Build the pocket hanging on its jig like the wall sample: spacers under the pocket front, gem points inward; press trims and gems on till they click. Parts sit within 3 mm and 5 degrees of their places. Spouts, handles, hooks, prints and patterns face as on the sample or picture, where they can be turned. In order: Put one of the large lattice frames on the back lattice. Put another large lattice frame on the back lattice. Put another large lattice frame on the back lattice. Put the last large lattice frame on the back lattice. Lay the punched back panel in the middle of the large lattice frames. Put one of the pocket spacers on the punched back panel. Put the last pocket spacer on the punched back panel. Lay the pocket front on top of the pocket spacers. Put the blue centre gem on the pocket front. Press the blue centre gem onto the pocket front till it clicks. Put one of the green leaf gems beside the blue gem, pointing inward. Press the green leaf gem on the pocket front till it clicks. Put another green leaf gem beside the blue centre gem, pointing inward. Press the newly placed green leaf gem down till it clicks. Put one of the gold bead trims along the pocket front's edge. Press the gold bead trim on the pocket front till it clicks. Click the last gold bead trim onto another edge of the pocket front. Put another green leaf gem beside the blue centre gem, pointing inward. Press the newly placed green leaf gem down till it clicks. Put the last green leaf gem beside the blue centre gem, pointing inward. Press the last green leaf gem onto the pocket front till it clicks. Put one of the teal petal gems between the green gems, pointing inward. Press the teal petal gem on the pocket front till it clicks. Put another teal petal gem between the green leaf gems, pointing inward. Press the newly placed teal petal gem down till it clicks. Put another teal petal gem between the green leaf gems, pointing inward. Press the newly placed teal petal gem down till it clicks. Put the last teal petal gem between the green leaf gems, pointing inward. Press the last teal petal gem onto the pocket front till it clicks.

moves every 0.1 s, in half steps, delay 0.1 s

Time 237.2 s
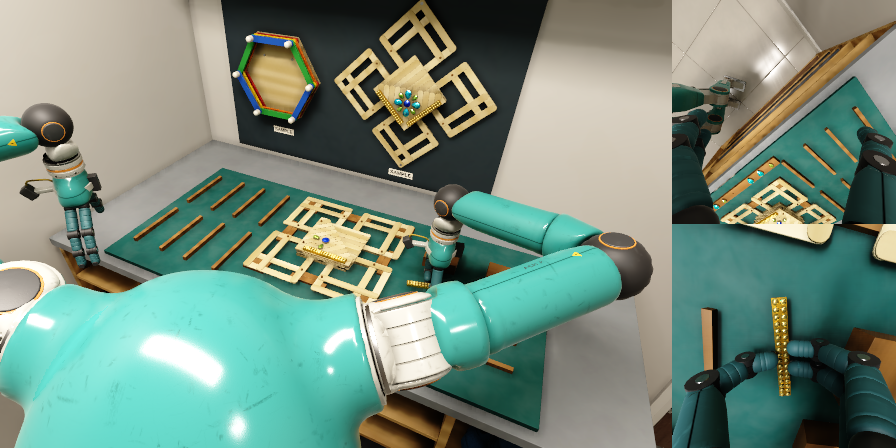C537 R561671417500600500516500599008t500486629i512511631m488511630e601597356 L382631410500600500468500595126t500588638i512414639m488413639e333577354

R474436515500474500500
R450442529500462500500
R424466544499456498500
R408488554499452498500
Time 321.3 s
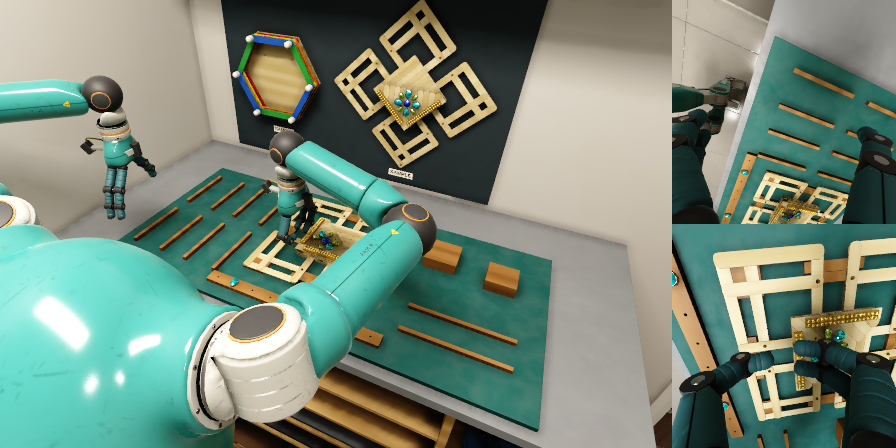C537 R482653438505600508545491589019t500481630i512517630m488517630e534604383 L387632449500600500509500600126t500588638i512414639m488413639e319576418

R434514460493420502500
R434516460493420499500
R433518459494418498500
R430518459496420499500
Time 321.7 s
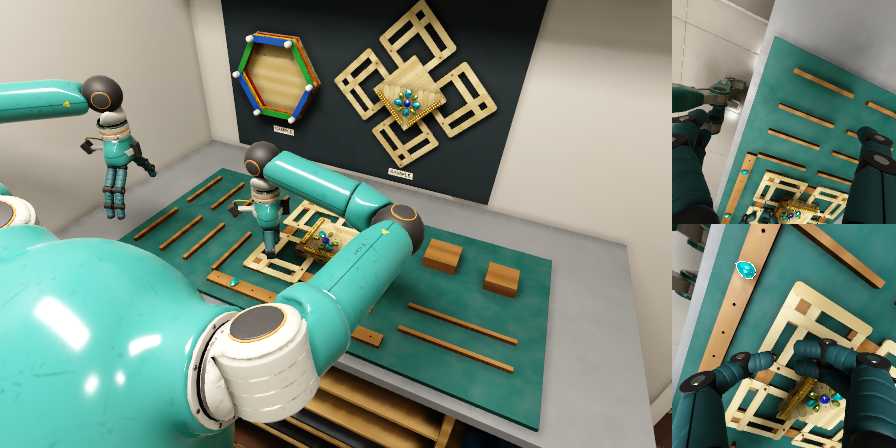C537 R466656428500600504479496598019t500481630i512517630m488517630e530607386 L387632449500600500509500600126t500588638i512414639m488413639e319576418

R425518455494424498500e457504524
R425520455494432498500e453502525
R440528465496452499500
R462536476497474500500
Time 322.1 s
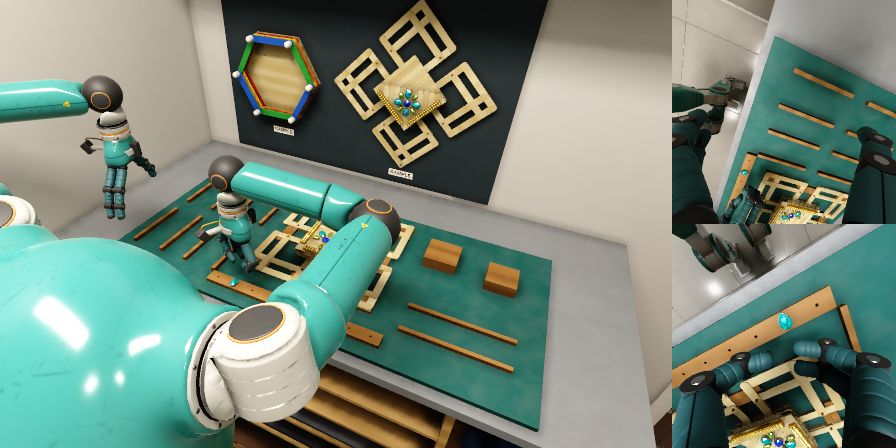C537 R451660419500600500435500576019t500481630i512517630m488517630e521608391 L387632449500600500509500600126t500588638i512414639m488413639e319576418

R481532489500488500500
R493526496
R500514500
hold
